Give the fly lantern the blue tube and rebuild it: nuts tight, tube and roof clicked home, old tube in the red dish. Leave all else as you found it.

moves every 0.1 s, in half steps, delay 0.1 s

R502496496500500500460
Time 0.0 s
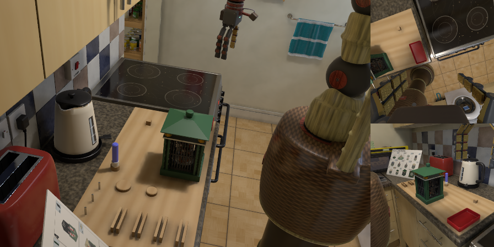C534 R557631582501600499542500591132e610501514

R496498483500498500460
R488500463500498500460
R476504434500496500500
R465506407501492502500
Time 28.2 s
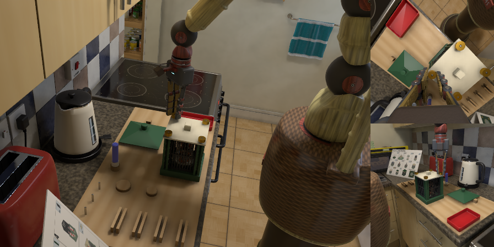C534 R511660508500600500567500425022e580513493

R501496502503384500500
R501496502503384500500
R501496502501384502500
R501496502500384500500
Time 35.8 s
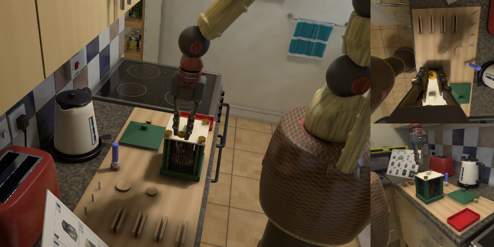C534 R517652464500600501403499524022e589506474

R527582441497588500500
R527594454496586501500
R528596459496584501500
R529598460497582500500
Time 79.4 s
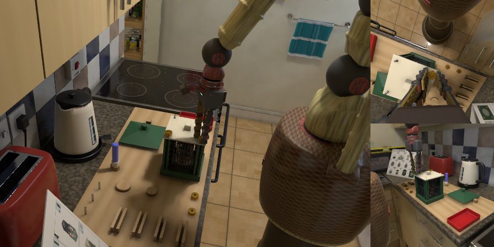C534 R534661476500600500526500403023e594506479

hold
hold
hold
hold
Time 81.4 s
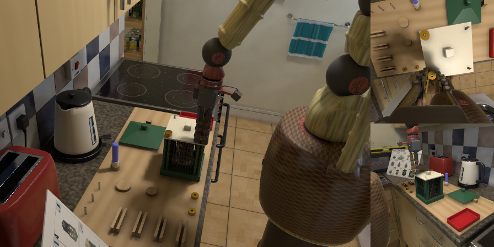C534 R533661477500600500518500598022e594505479

R504498499501384502500
R506496498503382500500
R506496498502382499500
R506498498502382499500
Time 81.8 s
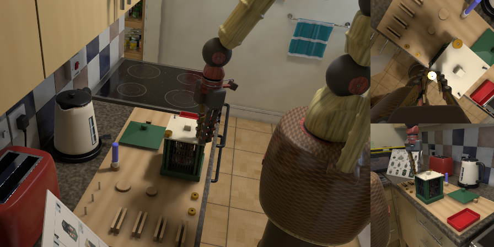C534 R533660477500600500439500579022e595505479

R506498498500384500500
R506498498501384502500
R504496499501384502500
R504496499500382500500
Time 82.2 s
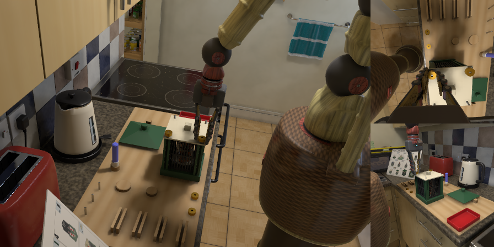C534 R533660477500600500400500509022e594505479

R506496501500382500500
R506496501500382500500
R506498501501384502500
R506498501501384502500
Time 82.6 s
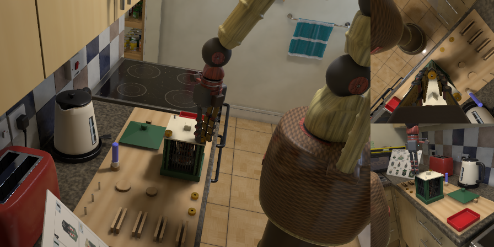C534 R533660476500600500427500432022e594505479

R506496501501390502510
R506496501502428499508
R503498500502468499500
hold
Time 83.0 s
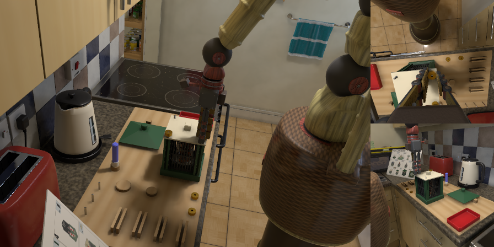C534 R533660476500600500481500402022e595505479

R503498500500506500500
R503496500500546500500
R504496502498588501500
R503496503498610501500
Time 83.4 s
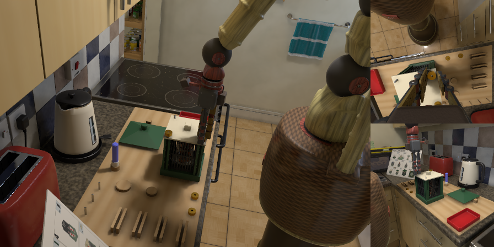C534 R534660476500600500462500408030e594505479

R504498502500616500500
R503498500500616500500
R503498500500616500500
R501496502498616501500
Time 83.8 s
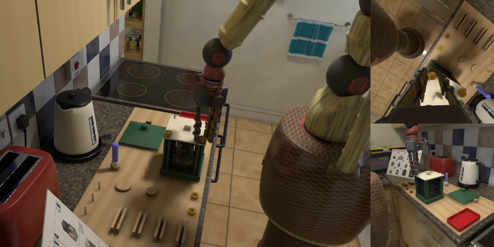C534 R534661476500600501406500465030e594505479

R504496502498616501500
R504496502497616500500
R504496502497616500500
R501496502500616500500
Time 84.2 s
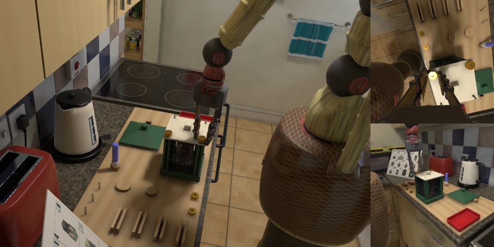C534 R534660476500600500412500547030e595505479

R503498500500616500500
R503498500500616500500
R504498502498616501500
R504496502498616501500
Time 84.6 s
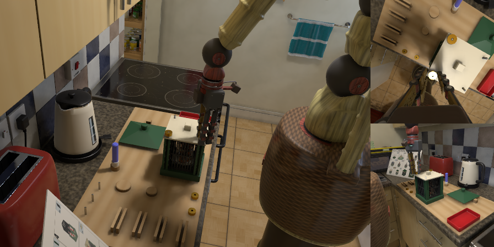C534 R533660476500600501475499597030e594506479

R504496502497616500500
R503496500497616500500
R503498500500616500500
R503498500500616500500
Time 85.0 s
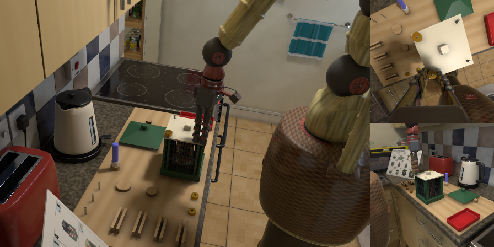C534 R534660476500600500555500583030e595505479

R503496500498616501500
R503496503498616501500
R504496502498616501500
R503498500499616498500
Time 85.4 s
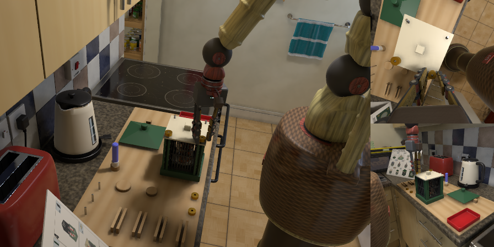C534 R534660477500600500599500515030e595505479

R503496500499616498500
R503496500498616501500
R503496500500616503500
R504498502500614500500
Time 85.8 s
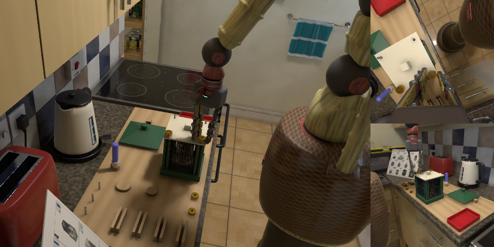C534 R533660476500600500577500437030e595505479

R504498502500608500482
R501496502498570501500
R503496500498528501500
R504496502500504500500
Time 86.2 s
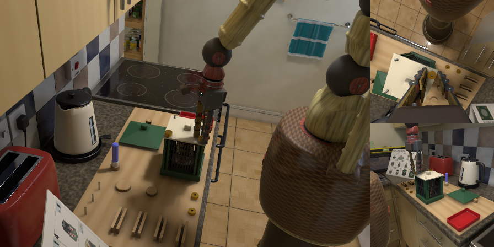C534 R533660476500600500526500404028e595505479

hold
hold
hold
hold
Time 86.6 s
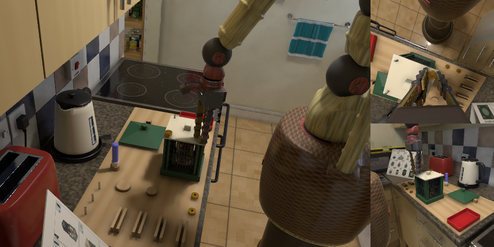C534 R533660476500600500526500403022e595505479

hold
hold
R503498500500454500500
R503498500500408500500
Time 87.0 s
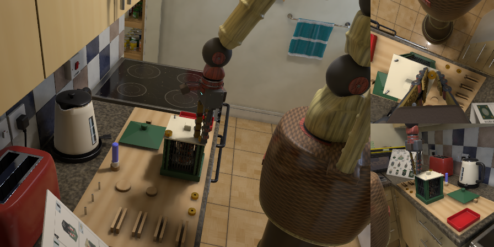C534 R533660476500600500529500404022e595505479

R503498500500386500500
R503498500501384502500
R503498500501384502500
R503498500503384500500
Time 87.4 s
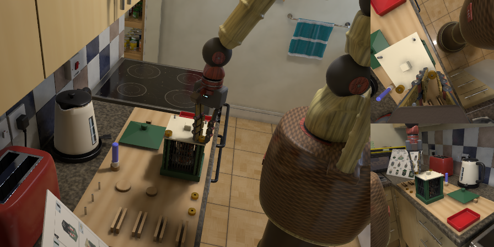C534 R534660477500600500589500455022e595505479

R503498500501384502500
R503498500500386500500
R503498500500386500500
R503498500500384500500
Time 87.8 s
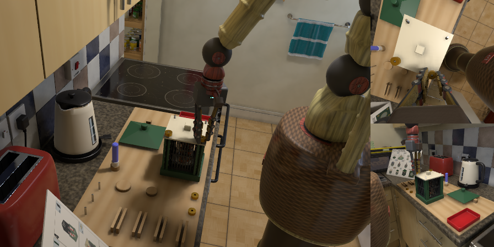C534 R534660477500600500594500535022e595505479

R503498500500384500500
R504498499501384502500
R503498497501384502500
R503496497502384499500
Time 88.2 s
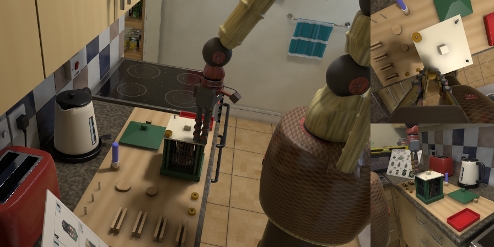C534 R534660477500600500537500593022e595505479

R503496497502386499500
R504498499500386500500
R504498499501384502500
R504496499501384502500
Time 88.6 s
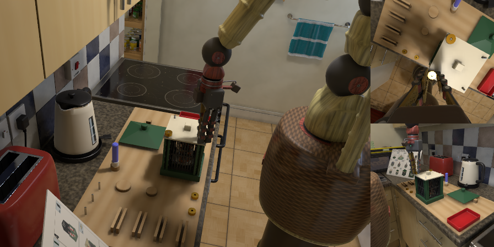C534 R533660477500600500457500590022e595505479

R504496499501384502500
R504496499500384500500
R504496499501384502500
R504496499501386502500
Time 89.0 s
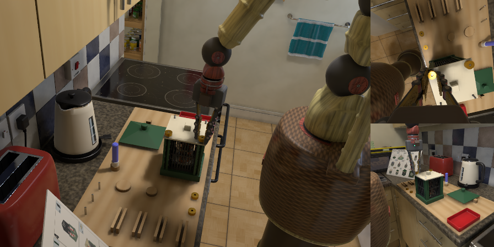C534 R533660477500600500404500528022e595505479

R504496499501386502500
R504496499501384502500
R504496499500384500500
R504496499500384500500
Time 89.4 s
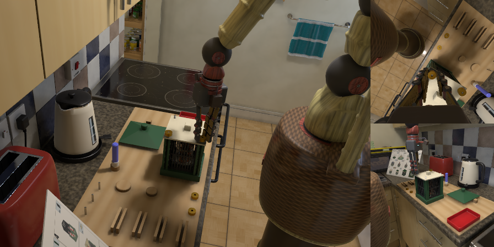C534 R533660477500600500415500448022e595505479

R504496499500384500500
R506496501501392502510
R506498501501430502508
R506498501500468500500
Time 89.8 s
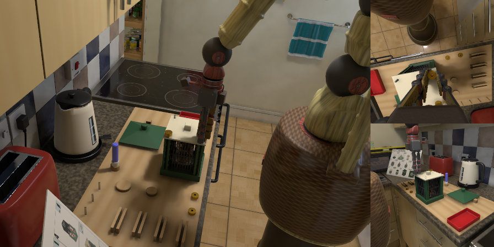C534 R533660476500600500476500403022e595505479

hold
R506498501500506500500
R506498501500546500500
R506498501499588498500
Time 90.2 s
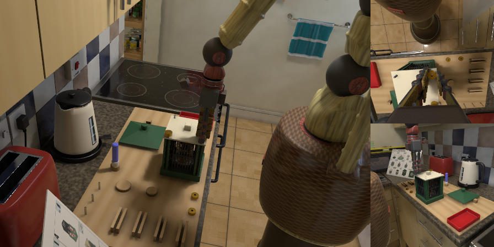C534 R533660476499600500479500402022e595505479

R504498499499610498500
R501496502500614500500
R501496502500614500500
R501496502498614501500
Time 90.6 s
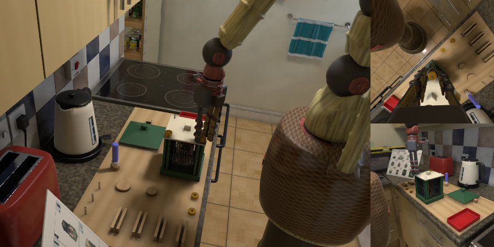C534 R534660476500600500416500445030e595505479

R501496502498614501500
R504496502498612501500
R504498502500612500500
R504498502499614498500
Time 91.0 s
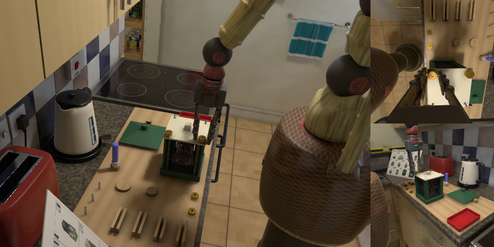C534 R534660476500600500403500523030e595505479

R503496500497614500500
R501496502498612501500
R503496500500612500500
R504498502500606500482
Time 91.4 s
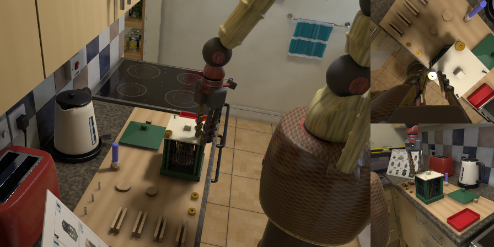C534 R533660476500600500450500587030e595505479

R503498500500570500500
R504498502500532500500
hold
R504496502498494501500
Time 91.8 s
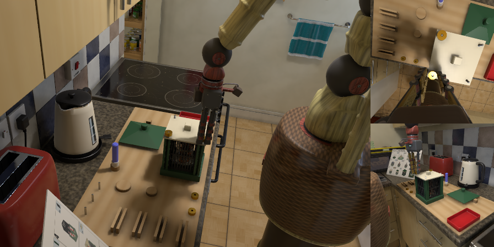C534 R534660476500600501491499600027e595505479

R503496500498454501500
R503496500500414500500
R504496499502390499500
R504496499502386499500
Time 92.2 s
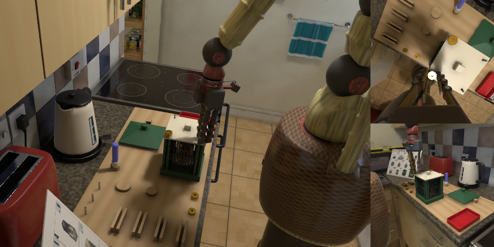C534 R533660477500600500452500588022e595505479

R504496499500386500500
R504496499500386500500
R504496499501384502500
R504496499501384502500
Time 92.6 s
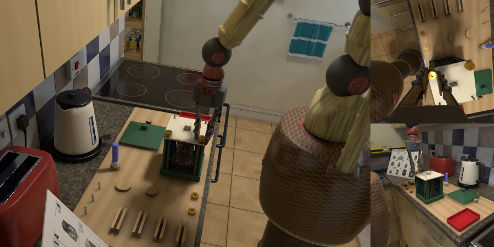C534 R533660477500600500403500525022e595505479

R504496499500386500500
R504496499500386500500
R504496499501386502500
R504496499500386500500
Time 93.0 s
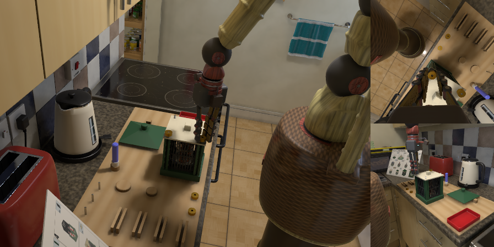C534 R533660476500600500416500445022e595505479

R504496502500386500500
R504496502500392500500
R503492500500430500500
R503488500
